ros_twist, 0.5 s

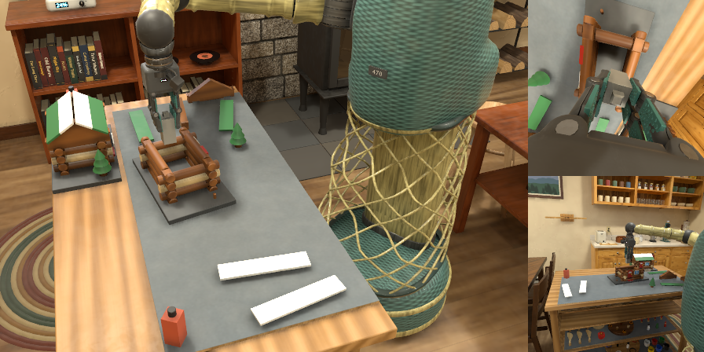R 764 -270 202, 1 0 -100, 90 -44 1, 31. Base. Camera 1498 678 851, -62 -53 -57, -65 76 -1

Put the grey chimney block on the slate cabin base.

twist: {linear: {x: -0.122, y: -0.206, z: -0.084}, angular: {x: 0.00, y: 0.01, z: 0.12}}
gripper: {position: 0.021}
cmd_vel: {linear: {x: 0.000, y: 0.000}, angular: {z: 0.000}}
